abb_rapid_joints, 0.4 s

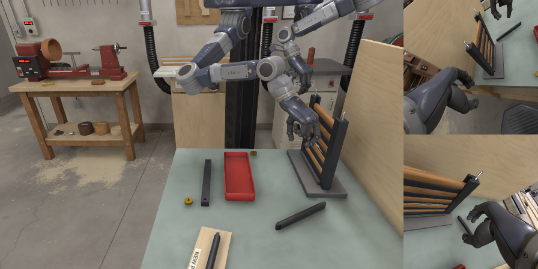R joints 69 57 -82 99 55 -64 4, 516 -266 207, 1 0 -100, 94 35 0, 36, tips 15 21 125, 24 72 125, 7 72 126, -10 41 65, -21 39 59. L joints -14 106 -115 132 65 -92 149, 253 3 248, -1 0 -100, -100 0 1, 33, tips 15 -23 124, 23 -71 125, 6 -70 125, -10 -41 66, -22 -39 59. Torso joints 691. Base. Camera 944 -838 578, -78 42 -47, 48 87 -3
T_ROB_R: MoveAbsJ [69.0,57.2,-82.2,98.6,55.1,-64.0,4.1], vmax, fine, tool0;
T_ROB_R: g_MoveTo 36.1;
T_ROB_R: Set_thumb [15.0,21.0,124.7];
T_ROB_R: Set_index [23.6,71.7,125.3];
T_ROB_R: Set_middle [6.7,72.3,125.8];
T_ROB_R: Set_ring [-9.8,41.1,65.0];
T_ROB_R: Set_little [-21.4,39.1,59.3];
T_ROB_L: MoveAbsJ [-14.2,105.8,-115.3,132.0,64.6,-91.8,149.2], vmax, fine, tool0;
T_ROB_L: g_MoveTo 33.1;
T_ROB_L: Set_thumb [14.9,-22.5,124.1];
T_ROB_L: Set_index [23.4,-70.8,125.4];
T_ROB_L: Set_middle [6.3,-70.5,125.3];
T_ROB_L: Set_ring [-9.6,-40.5,66.1];
T_ROB_L: Set_little [-21.8,-39.5,59.1];
Set_torso [690.7];
Set_base [0.0,0.0,0.0];

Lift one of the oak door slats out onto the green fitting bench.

T_ROB_R: MoveAbsJ [70.7,62.3,-79.0,111.5,68.3,-72.0,-2.7], vmax, fine, tool0;
T_ROB_R: g_MoveTo 35.9;
T_ROB_R: Set_thumb [15.1,20.7,124.7];
T_ROB_R: Set_index [23.6,71.8,125.2];
T_ROB_R: Set_middle [6.7,72.4,125.7];
T_ROB_R: Set_ring [-9.9,40.2,65.8];
T_ROB_R: Set_little [-20.8,38.7,59.6];
T_ROB_L: MoveAbsJ [-14.1,105.8,-115.4,132.0,64.5,-91.8,149.1], vmax, fine, tool0;
T_ROB_L: g_MoveTo 33.6;
T_ROB_L: Set_thumb [15.0,-22.6,124.1];
T_ROB_L: Set_index [23.3,-70.7,125.4];
T_ROB_L: Set_middle [6.3,-70.4,125.3];
T_ROB_L: Set_ring [-9.7,-40.6,65.5];
T_ROB_L: Set_little [-21.6,-39.5,59.1];
